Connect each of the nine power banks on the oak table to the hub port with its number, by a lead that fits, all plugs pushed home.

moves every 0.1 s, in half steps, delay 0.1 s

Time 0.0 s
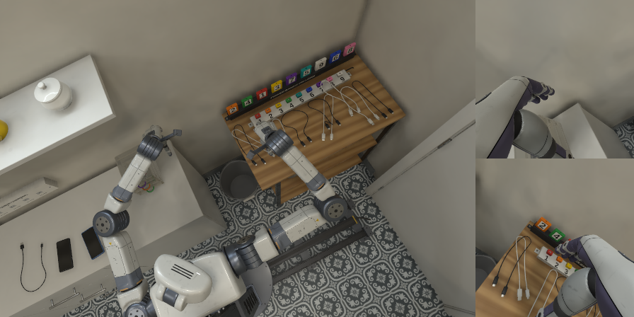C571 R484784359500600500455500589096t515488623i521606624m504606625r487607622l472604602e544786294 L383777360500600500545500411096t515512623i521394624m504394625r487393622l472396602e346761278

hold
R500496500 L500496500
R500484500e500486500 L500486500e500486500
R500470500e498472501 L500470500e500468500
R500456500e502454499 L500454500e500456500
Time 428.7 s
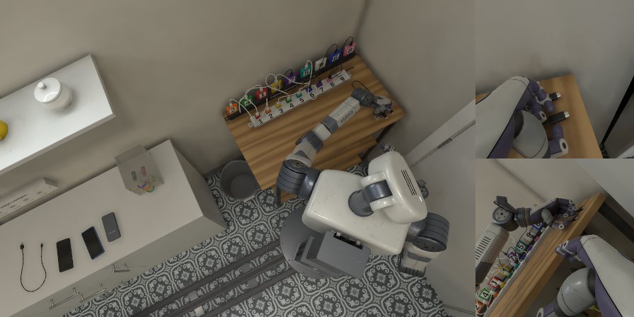C571 R617854360408498539539498592096t515488623i521606624m504606625r487607622l472604602e626840244 L629859415525590465419500441010t517471606i518435607m506456574r490460566l479461560e533821368

L495514497
hold
L499506498
hold
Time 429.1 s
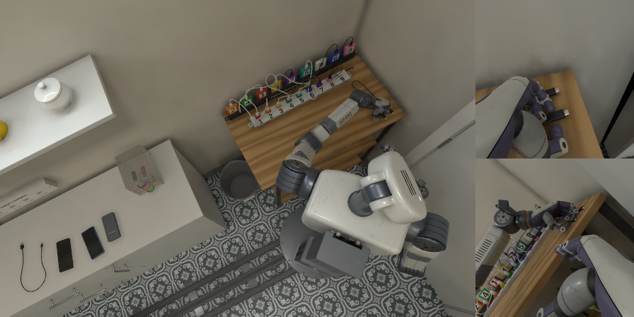C571 R617854360408498539539498592096t515488623i521606624m504606625r487607622l472604602e626840244 L628861415526590465419500441010t518470606i518435607m506456574r490460566l479461560e532822367

hold
Lt500497501i500505501
hold
Li500505500
Lt500497500i501505500
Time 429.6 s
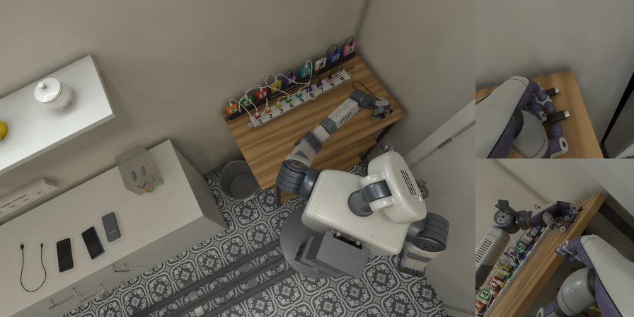C571 R617854360408498539539498592096t515488623i521606624m504606625r487607622l472604602e626840244 L628861415526590465419500441007t518469606i518438608m506456574r490460566l479461560e532822367

Li501505500
Lt500501500i501505500
Lt500500499i500501499
Lt500497498i500503498m500500498r500500498l500499498
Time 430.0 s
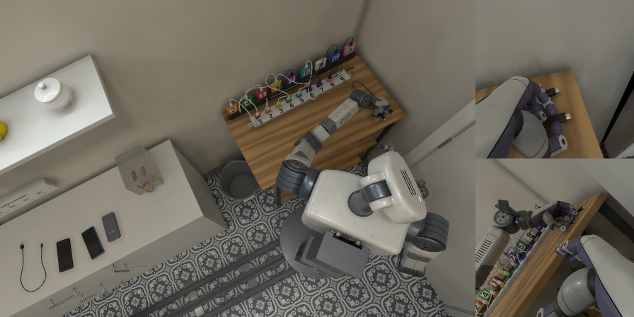C571 R617854360408498539539498592096t515488623i521606624m504606625r487607622l472604602e626840244 L628861415526590465419500441003t518467607i519442608m506456574r490460566l479461560e532822367

Lt500493497i501505497m500500497r500500497l501500497
Li501506497m500500497
Lt500493497i501507497m500500497r500500497l501499497
Li501508497m500500497r500500497l501500497
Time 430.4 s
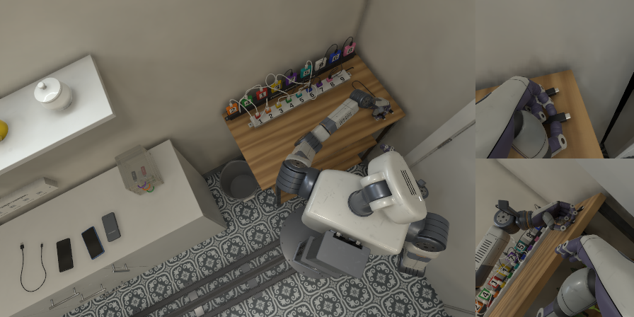C571 R617854360408498539539498592096t515488623i521606624m504606625r487607622l472604602e626840244 L628861415526590465419500441002t518466605i519442607m506456572r490460563l479461557e532822367

L498492501m500500497
L497468503503500503500m500500497r500500497l500500498
L489438514513502507500t500495498i501506497m500500497l500500498
L477418529531508516500t500497499i501504498m500500497r500499497l500500498
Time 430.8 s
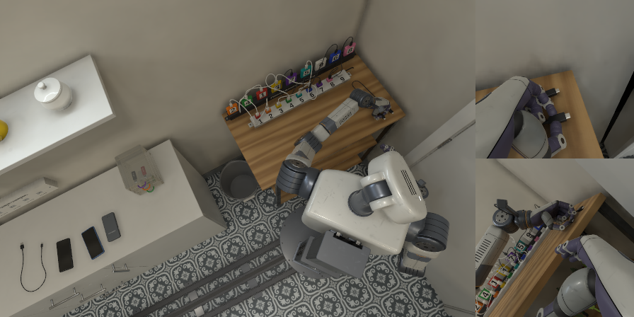C571 R617854360408498539539499592096t515488623i521606624m504606625r487607622l472604602e626840244 L628860415525590465419500441002t518466606i519443608m506456568r490460561l479461555e531822367

L460422546546516519500i501505497m500500497l500499498
L447440561558526520500t500495498i501506497m500500497
L436462570564528518500t500496498i500505497m500499498r499499499l500499499
L433472576567526515500t500498499i500503498l500499499
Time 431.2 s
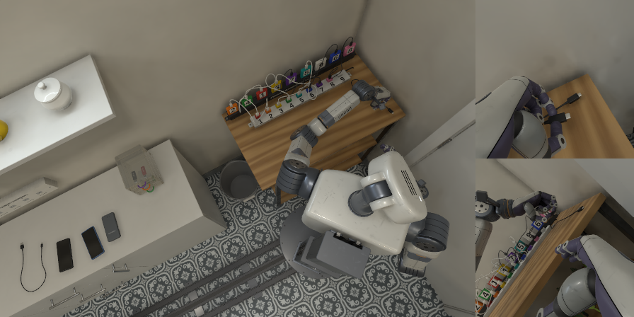C571 R617854360408498539539498592096t515488623i521606624m504606625r487607622l472604602e626840244 L620845424512599490413506450002t518466606i519443608m506456564r490459557l479460552e526818374

L430480575565518517500m500499501r499499500l500499500
L430482575562504519500m500500501
L433484576561490525500i501504498
L435484579558476530500
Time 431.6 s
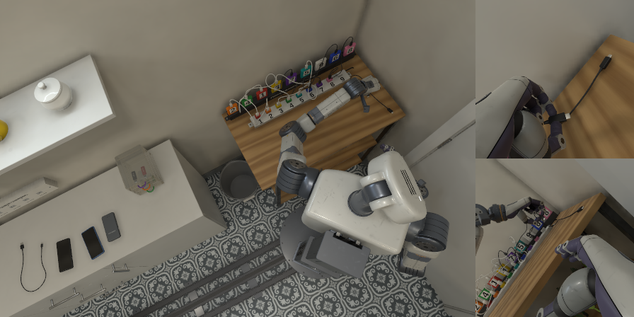C571 R617854360408498539539498592096t515488623i521606624m504606625r487607622l472604602e626840244 L606840441502594533407514466003t518466606i518442608m506455564r490458557l478459552e514816378

L438484582556466537500m500500501
L437486585553460542500t501496498i501505497
L442498581551462544500i501506497m500500499r500499499
L446518580550470542500t501495498l500500499
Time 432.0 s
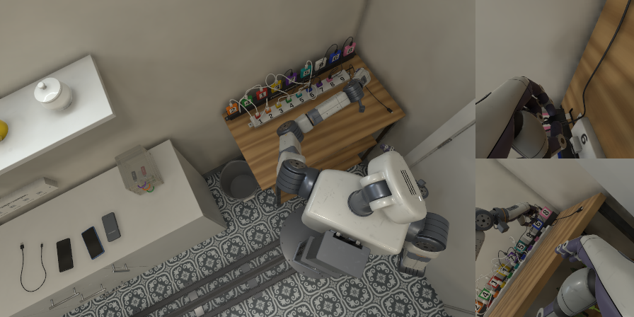C571 R617854360408498539539498592096t515488623i521606624m504606625r487607622l472604602e626840244 L594836456477576561411509455002t518466606i519442608m506455565r490458557l478458552e513815378

L457532571542482536500t500494497i501507496
L467540558531492526500t500493497i501508496
L479534538521498516500
L490520516511500507500
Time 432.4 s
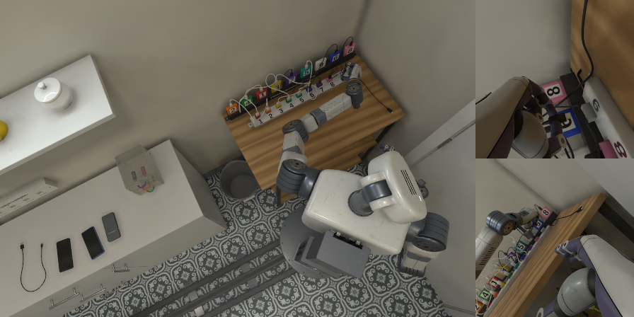C571 R617854360408498539539499592096t515488623i521606624m504606625r487607622l472604602e626840244 L582839472448543574419502442002t518466606i518443608m506455563r490457556l478458551e519814379

Lt500496498i501505497m500499499
L502500499t500498499i501503498
Lm500500501l501500501
Lr500500501
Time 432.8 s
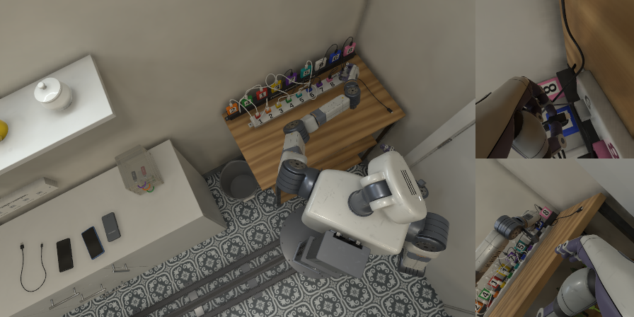C571 R617854360408498539539498592096t515488623i521606624m504606625r487607622l472604602e626840244 L581841475447537576419503442003t518466606i518443608m506455563r490457556l478458551e519815378

L500504500500506497500m500501502
L500506500502514493500
L498510501502520490500
L498510501501520492500
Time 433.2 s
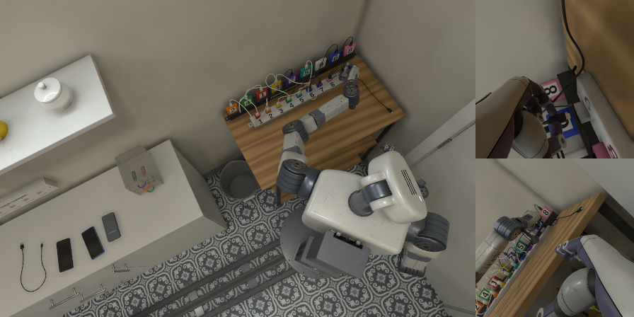C571 R617854360408498539539499592096t515488623i521606624m504606625r487607622l472604602e626840244 L582842475451538578417504445002t518466606i519442608m506456565r490457557l478458552e517815378

L495512507499514493500t500497499i501505498
L494512512
L490508519
L491502520
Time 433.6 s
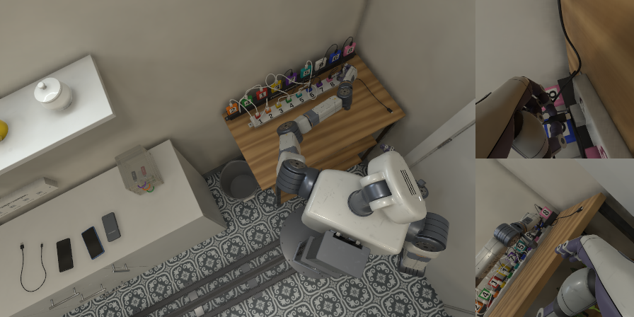C571 R617854360408498539539498592096t515488623i521606624m504606625r487607622l472604602e626840244 L581844476460540583412509453002t518466606i519443608m506456565r490457557l478458552e512816378

L493500516
hold
L502498496
L507496487
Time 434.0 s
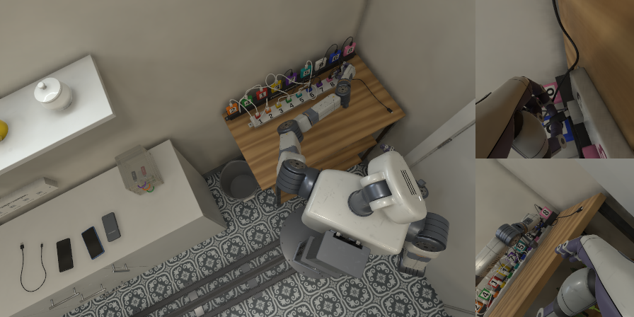C571 R617854360408498539539499592096t515488623i521606624m504606625r487607622l472604602e626840244 L580845479460540582412509453002t518466606i519443609m506456565r490457557l478458552e513815379

L507498487
hold
hold
hold
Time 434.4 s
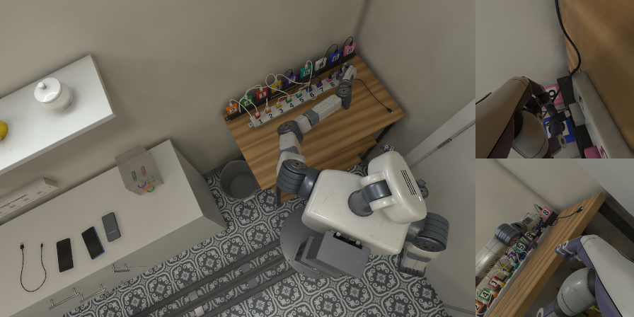C571 R617854360408498539539498592096t515488623i521606624m504606625r487607622l472604602e626840244 L581844477460540583412509453002t518466606i519443609m506456565r490457557l478458552e512815378

L495494504
L491490508
L487490516e490488510
L488498517
L491506518
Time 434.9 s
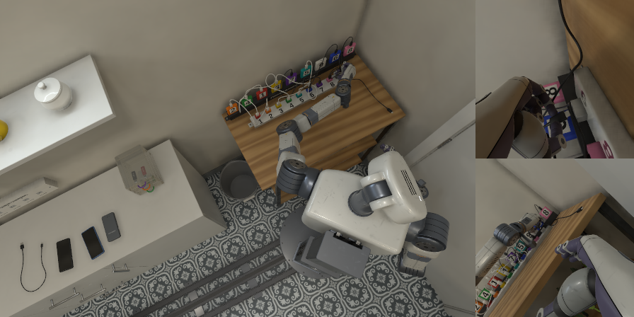C571 R617854360408498539539498592096t515488623i521606624m504606625r487607622l472604602e626840244 L580843478460540582412509453002t518466606i519443609m506456565r490457557l478458552e511814379

L494512512
hold
L498504501
L500500500500502500500
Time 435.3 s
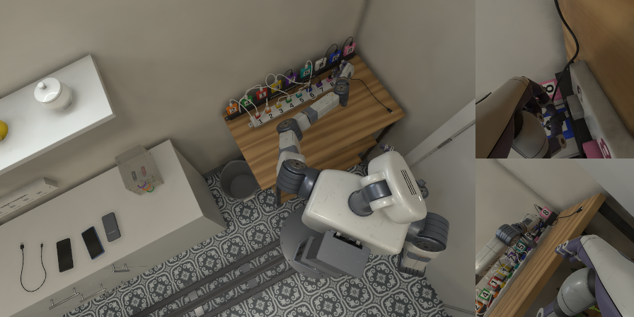C571 R617854360408498539539499592096t515488623i521606624m504606625r487607622l472604602e626840244 L578844481460540582412509453002t518466606i519443609m506456565r490457557l478458552e512814380

hold
L500500500
hold
L502504496
L503508495
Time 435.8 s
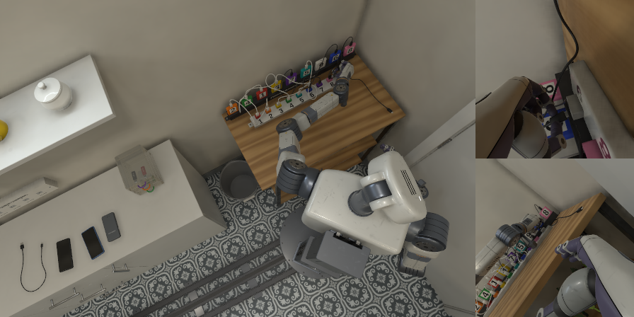C571 R617854360408498539539499592096t515488623i521606624m504606625r487607622l472604602e626840244 L578844481461540583412509454002t518466606i519443609m506456565r490457557l478458552e511814380

L507508489
L509504485
Lt500495498i500506497
L503502495t501494498m500500499
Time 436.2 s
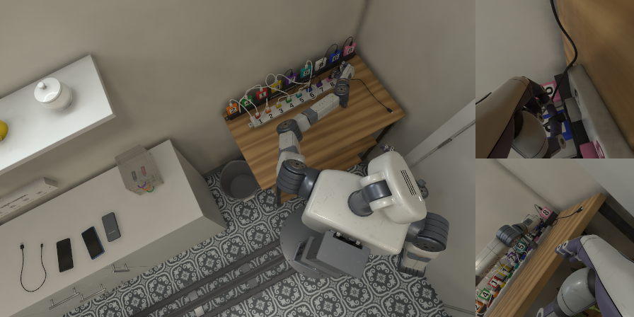C571 R617854360408498539539498592096t515488623i521606624m504606625r487607622l472604602e626840244 L579845479461540583412509454002t517466606i519443609m506456565r490457557l478458552e512814379

Lt501495498r500500499l500500499
Lt501496498i501505497
Ll500501500
Lm500500501r500500501
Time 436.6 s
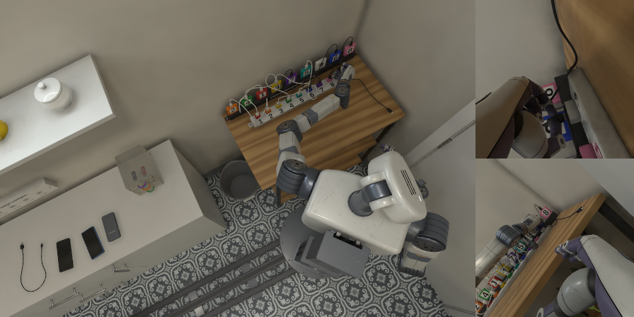C571 R617854360408498539539498592096t515488623i521606624m504606625r487607622l472604602e626840244 L580845478461540583412509454002t517466606i518443609m506456564r490457557l478458551e512815379

hold
hold
hold
hold
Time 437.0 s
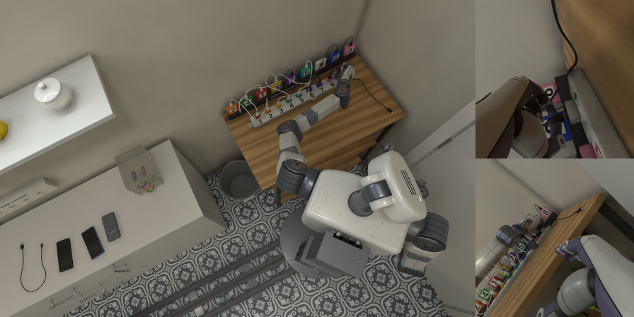C571 R617854360408498539539498592096t515488623i521606624m504606625r487607622l472604602e626840244 L580845478461540583412509454002t517466606i518443609m506456565r490457558l478459552e512815379

hold
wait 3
L502498493
L506498488
L509498482
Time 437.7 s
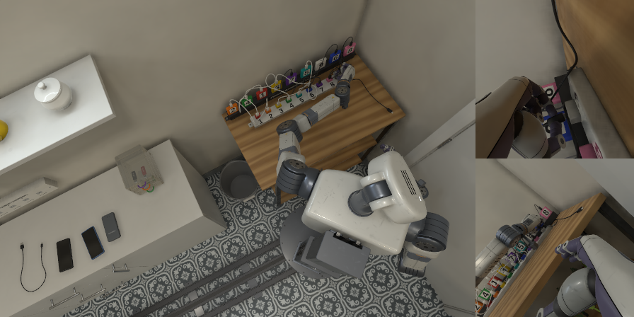C571 R617854360408498539539499592096t515488623i521606624m504606625r487607622l472604602e626840244 L580845478461540583412509454002t517466606i518443609m506456565r490457558l478459552e511815379

L509498482
L509500482
L509500485
L507500489
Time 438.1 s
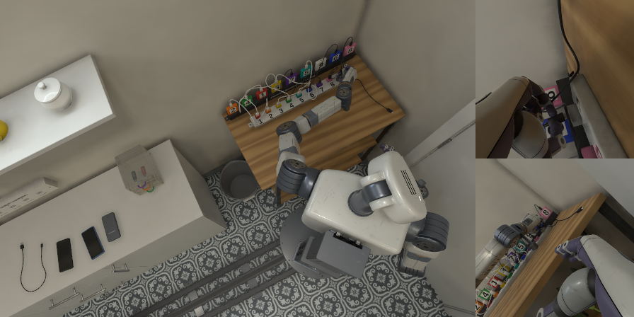C571 R617854360408498539539499592096t515488623i521606624m504606625r487607622l472604602e626840244 L581845475461540583412509454002t518466606i518443609m506456565r490457558l478459552e511816378

hold
hold
hold
hold
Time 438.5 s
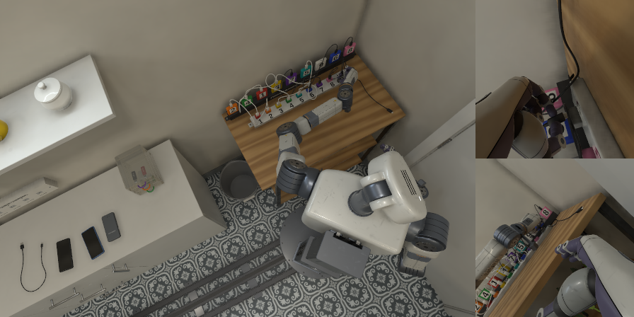C571 R617854360408498539539499592096t515488623i521606624m504606625r487607622l472604602e626840244 L582845473461540583412509454002t518466606i518443609m506456565r490457558l478459552e511817377

hold
hold
hold
L500506500
L502510499
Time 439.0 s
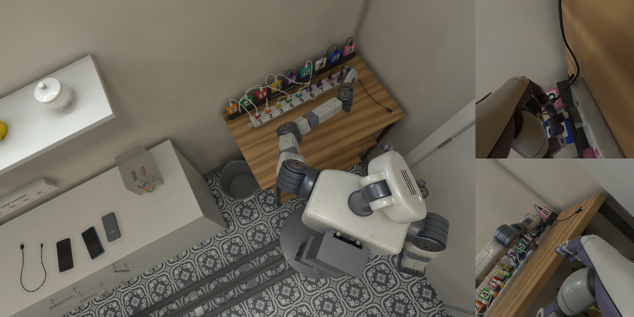C571 R617854360408498539539499592096t515488623i521606624m504606625r487607622l472604602e626840244 L582845473461540583412509454002t518466606i518443609m506456565r490457558l478459552e511817377

L503514497
L506512501
L511508504
L516502507
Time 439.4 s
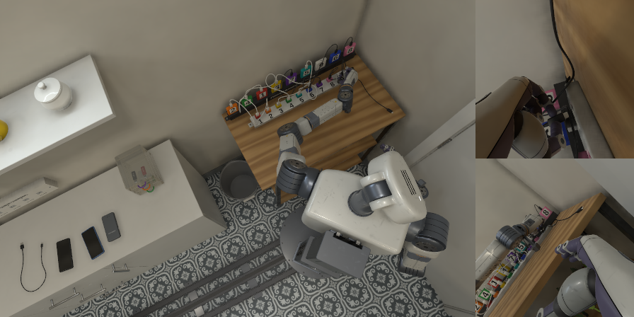C571 R617854360408498539539498592096t515488623i521606624m504606625r487607622l472604602e626840244 L583847473461540583412509454002t518466606i518443609m506456565r490457558l478459552e512817377

L520500509
L519500513
L513500515
L505500519
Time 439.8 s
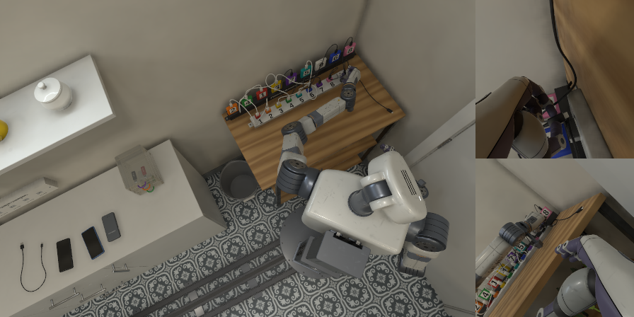C571 R617854360408498539539499592096t515488623i521606624m504606625r487607622l472604602e626840244 L586847475461540583412509454002t518466606i518443609m506456565r490457558l478459552e517816377

L496500521
L489500522
L486500521
L486500521
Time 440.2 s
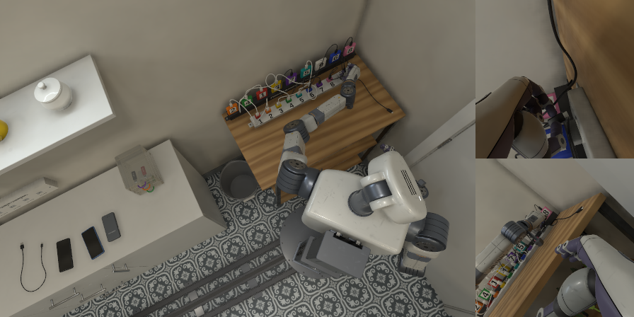C571 R617854360408498539539499592096t515488623i521606624m504606625r487607622l472604602e626840244 L586847479461540583412509454002t518466606i518443608m506456565r490457558l478459552e519814379

L491500515
hold
hold
hold
hold
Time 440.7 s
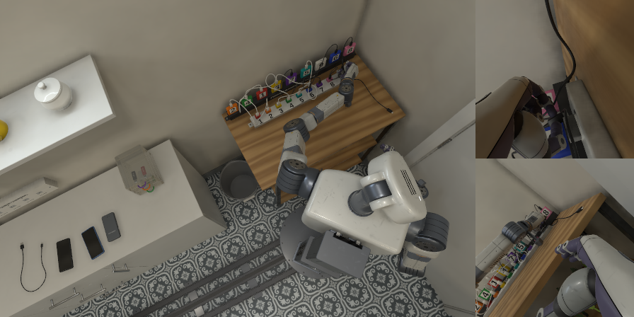C571 R617854360408498539539499592096t515488623i521606624m504606625r487607622l472604602e626840244 L584847482461540583412509454002t518466607i518443608m506456565r490457558l478459552e519813379

hold
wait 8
L494500505
L490496510
L491478508
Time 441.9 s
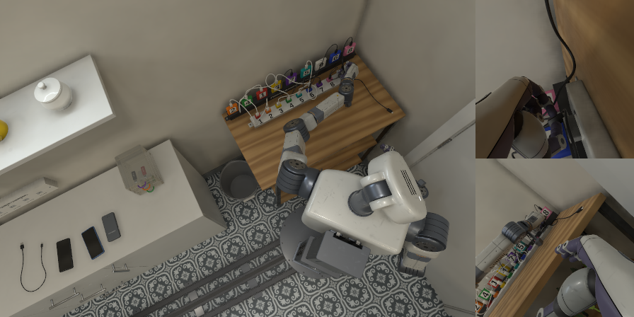C571 R617854360408498539539499592096t515488623i521606624m504606625r487607622l472604602e626840244 L584848482461540583412509454002t518466607i518443608m506456565r490457558l478459552e519813379

L499460498496500498500
L513444474484500493500e476484515
L525442449469500484500e474482516
L531456431457502479500t500495498
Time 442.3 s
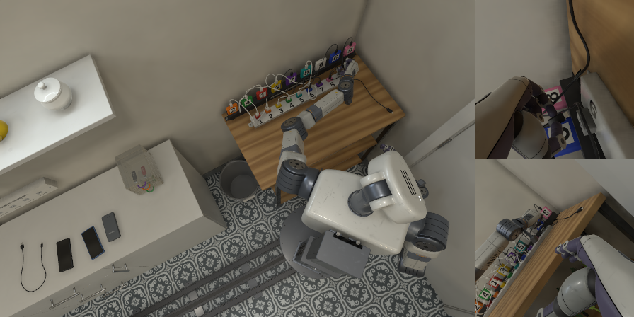C571 R617854360408498539539499592096t515488623i521606624m504606625r487607622l472604602e626840244 L584841481461544581412508453002t518466607i518443608m506456565r490457558l478459552e516812381

L532478425450504476500t500494497i501506497r500500499l501499500
L529496425444504476500t500493497m500500499
L527506426443504474500i502507496l500499499
L526512427443502474500t501492496i502508496m500499498r500500499
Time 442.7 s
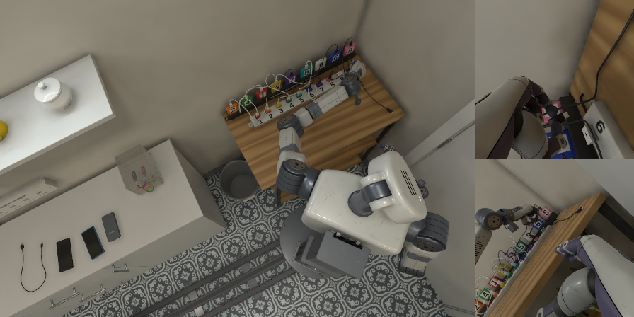C571 R617854360408498539539498592096t515488623i521606624m504606625r487607622l472604602e626840244 L590837466472572563412507453002t518466607i518443608m506456565r490457557l479459552e512810383

L526516427443502474500t501491495
L526516427443502474500r500499499
L524516429443504474500
L524516429443504474500
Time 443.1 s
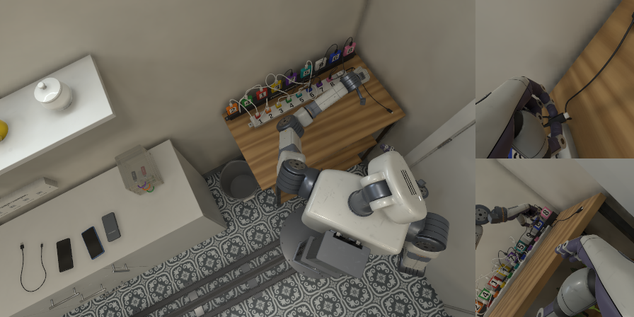C571 R617854360408498539539498592096t515488623i521606624m504606625r487607622l472604602e626840244 L596840451487594531412504452003t518467607i520443608m506455563r490457556l478458551e513811382

L524518429443502474500
L524522431444502473500t501492496i500507496
L522526438446502475500t501494497i500505497
L516542453451504478500t501495497i500504498m500500501r500501500
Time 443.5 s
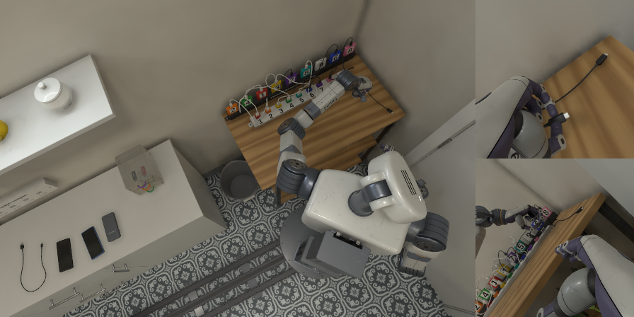C571 R617854360408498539539498592096t515488623i521606624m504606625r487607622l472604602e626840244 L601844435505600494412501453003t518467607i519443608m506455563r490457556l478458551e514814380

L510554474458502480500m500501502r500501501l501500501
L504562489469502484500
L500558497478500489500
L500548500
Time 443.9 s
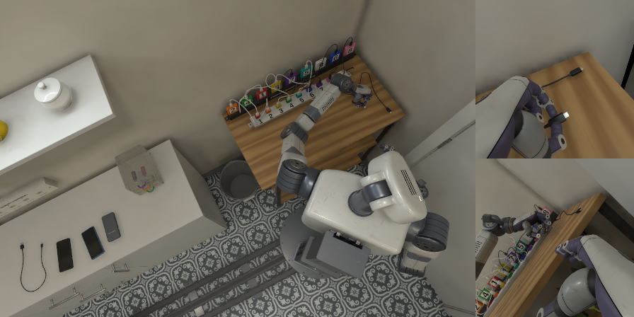C571 R617854360408498539539499592096t515488623i521606624m504606625r487607622l472604602e626840244 L604853428518592465411500455002t518467607i519443608m506456564r490458557l478458552e517817376

L500536500
L498520501500500500500
hold
L498504501i501506498
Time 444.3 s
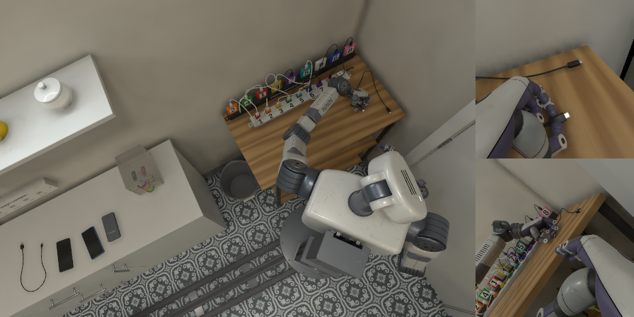C571 R617854360408498539539498592096t515488623i521606624m504606625r487607622l472604602e626840244 L604860427520590461411500455002t519466607i519443608m506456565r490458557l479458552e519818375

Lt499494498i501507497m500500499
Lr500500499
Lt500496498i501505497
Lt500499499i500501499m500500501r500500499
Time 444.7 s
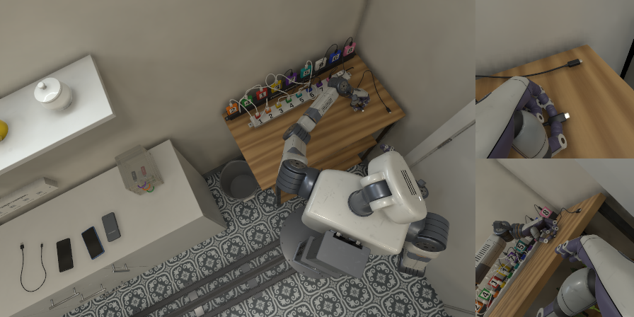C571 R617854360408498539539498592096t515488623i521606624m504606625r487607622l472604602e626840244 L604860427520590461411500455002t518466606i518443609m506456564r490458557l479458552e519818375

Lt501502500i500498500m500500501r500500501
Lt501504501i500496500
Lt500507502i499492500m500500501l500500501
Lt499506500i499492499m500501505r500501504l500500503
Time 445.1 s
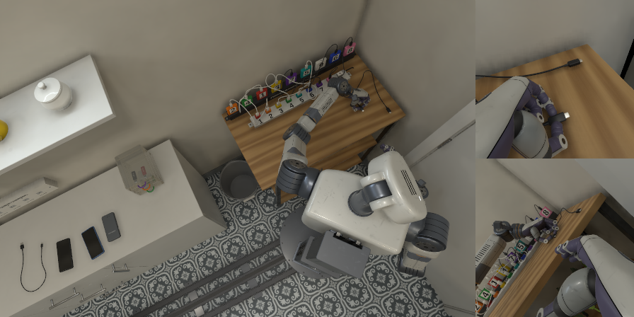C571 R617854360408498539539498592096t515488623i521606624m504606625r487607622l472604602e626840244 L604860427520590461411500455005t519468606i518441608m506456565r490458557l479458552e519818375

Lt498501499i499495499m500500506r500501505l500502505
Lm500500506l500501503
Li500501500m500500505r500500503l500501502
Lt500499500l500500502
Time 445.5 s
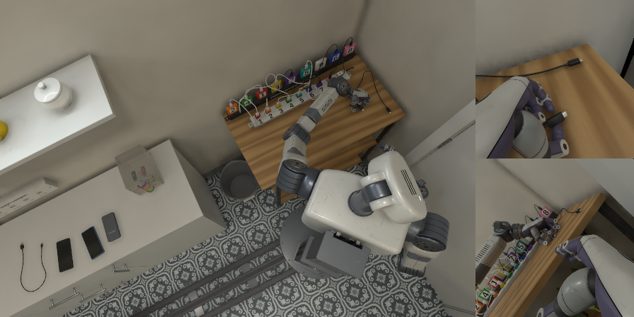C571 R617854360408498539539498592096t515488623i521606624m504606625r487607622l472604602e626840244 L604860427520590461411500455012t518472606i517434607m506456570r490459562l478460556e519818375

L501494502r500500502
L498480504m500500501
L494468512r500500502l500500501
L487472526r500501501
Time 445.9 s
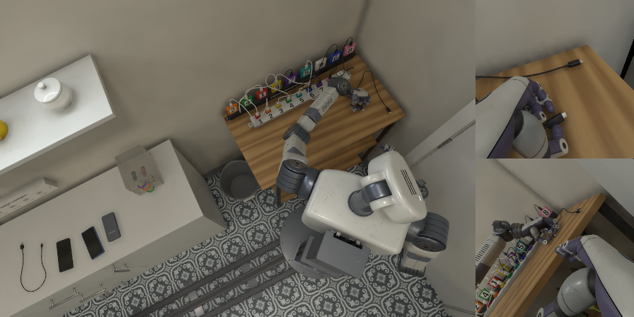C571 R617854360408498539539499592096t515488623i521606624m504606625r487607622l472604602e626840244 L604859428520590461411500455010t517471606i517435608m506457573r490459564l478460558e519817376

L484484531
L488496523r500501501l501501501
L495498509
hold
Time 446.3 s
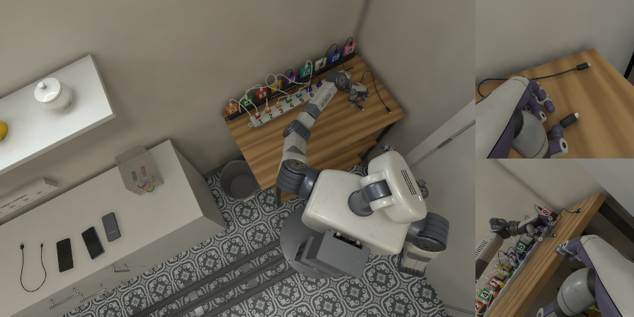C571 R617854360408498539539499592096t515488623i521606624m504606625r487607622l472604602e626840244 L602855432520590461411500455010t518471606i517435608m506457574r490460565l478460559e519814378

hold
L502506490500492500500
L506512482500484500500
L509520477500478500500
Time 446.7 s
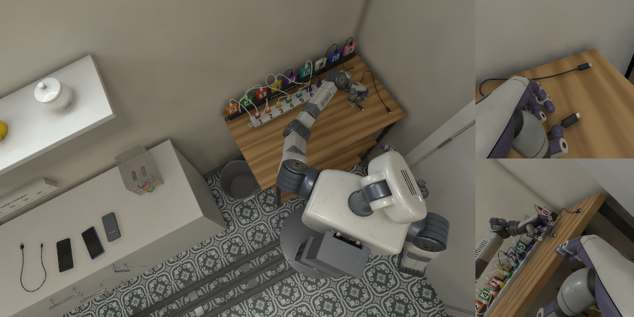C571 R617854360408498539539499592096t515488623i521606624m504606625r487607622l472604602e626840244 L602855432521590461412500453010t518471606i517435608m506457574r490460566l479461559e519815378

L508522478500478500500
L506526485500484500500
L502524493
L502516499
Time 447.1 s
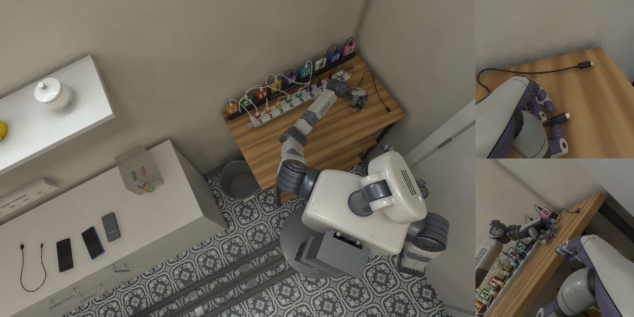C571 R617854360408498539539498592096t515488623i521606624m504606625r487607622l472604602e626840244 L603859428525590464419500442010t518471606i517435608m506457574r490460566l479461559e515821373

hold
hold
Lt500495500i501505500
hold
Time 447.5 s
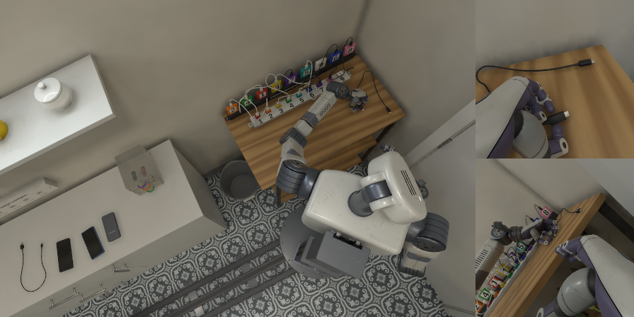C571 R617854360408498539539498592096t515488623i521606624m504606625r487607622l472604602e626840244 L603861428526590465419500441010t518471606i518435607m506457574r490460566l479461559e516821372

hold
Li500504500
Li500504501
Lt499502501i500502501
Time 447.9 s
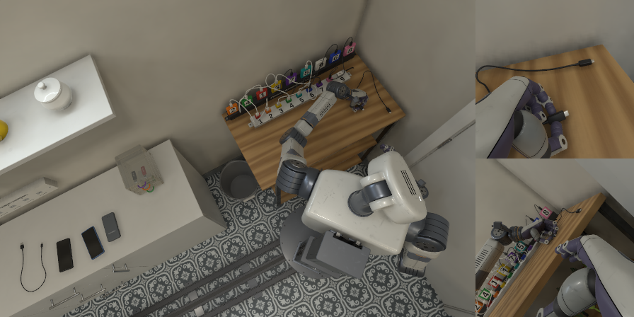C571 R617854360408498539539498592096t515488623i521606624m504606625r487607622l472604602e626840244 L603861428526590465419500441003t518466606i518440607m506457574r490460566l479461559e516821372

Lt500499499i501502499r500500499
Lt500494496i501506496m500500497r500500497l500500497
Lt501490494i502509494l501500497
Lt500489495i501510495m500500497r500500497
